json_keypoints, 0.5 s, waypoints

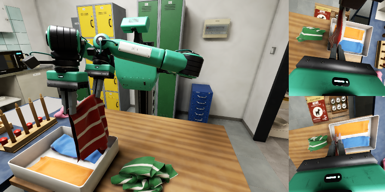R 778 7 313, 19 1 -98, -1 -100 -1, 10. L 643 12 314, 46 0 -89, -1 -100 0, 4. Base. Camera 1081 338 516, -89 -25 -38, -27 96 0
{"right": {"points": [755.5, 6.6, 430.8, 778.0, 22.5, 313.0, 777.8, -7.8, 312.8]}, "left": {"points": [587.8, 12.2, 420.6, 642.9, 0.1, 314.0, 643.0, 24.4, 314.1]}, "base": [0.0, 0.0, 0.000]}

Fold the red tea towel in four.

{"right": {"points": [717.8, 31.3, 465.0, 738.8, 44.6, 347.0, 738.7, 19.1, 346.8]}, "left": {"points": [549.7, 36.9, 455.9, 603.5, 25.4, 348.5, 603.6, 49.5, 348.7]}, "base": [0.2, 0.0, 0.000]}
